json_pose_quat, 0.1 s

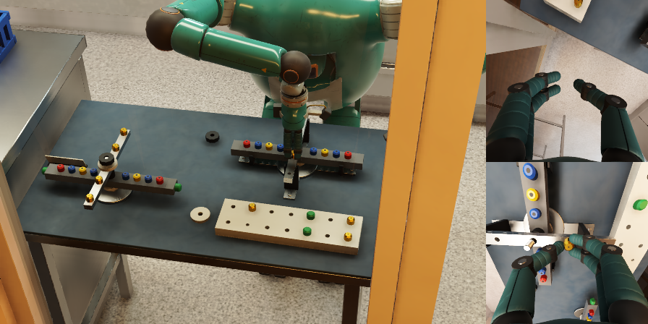R 448 17 97, 0 0 -100, 100 9 0, 6, tips 0 -12 144, 12 12 145, -12 10 146. L 555 296 151, 4 0 -100, -94 -34 -3, 19, tips 0 19 145, 12 -17 147, -12 -17 146. Base. Camera 1830 212 1303, -73 -17 -66, -19 98 -4
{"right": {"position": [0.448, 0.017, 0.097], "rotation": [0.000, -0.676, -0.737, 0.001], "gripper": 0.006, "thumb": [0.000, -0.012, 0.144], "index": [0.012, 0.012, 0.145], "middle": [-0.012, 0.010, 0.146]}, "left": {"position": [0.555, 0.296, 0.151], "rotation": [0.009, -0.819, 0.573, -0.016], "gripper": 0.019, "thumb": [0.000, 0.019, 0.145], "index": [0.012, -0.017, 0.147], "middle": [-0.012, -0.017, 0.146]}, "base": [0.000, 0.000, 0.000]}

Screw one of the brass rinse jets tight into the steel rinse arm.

{"right": {"position": [0.450, 0.018, 0.098], "rotation": [-0.001, -0.832, -0.555, -0.001], "gripper": 0.000, "thumb": [0.000, 0.007, 0.135], "index": [0.012, -0.001, 0.140], "middle": [-0.012, -0.004, 0.140]}, "left": {"thumb": [0.000, 0.018, 0.145]}}
